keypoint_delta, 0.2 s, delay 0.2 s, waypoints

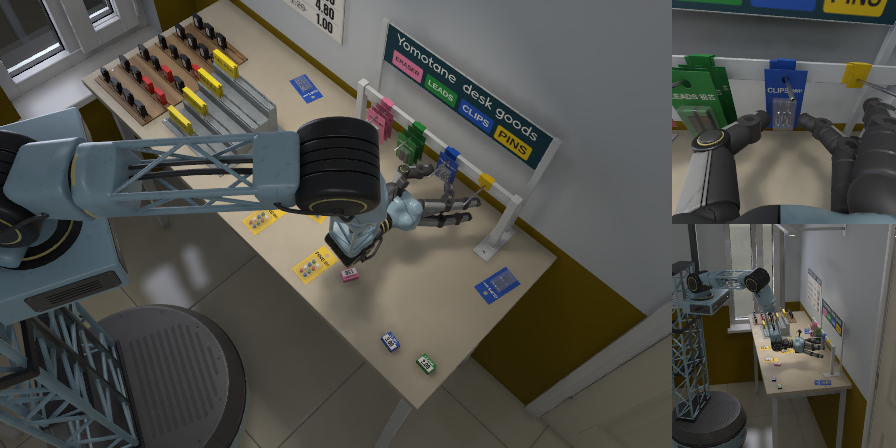R 279 1117 774, 74 10 66, 66 0 -75, 37, tips 0 -31 175, 30 108 170, 0 29 178, -30 106 171. Base. Camera 2087, 3 86 50, 100 -4 0

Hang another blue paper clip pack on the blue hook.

R481499479491501509505503495t500495500i500516488m500505500r500518487 B500500500
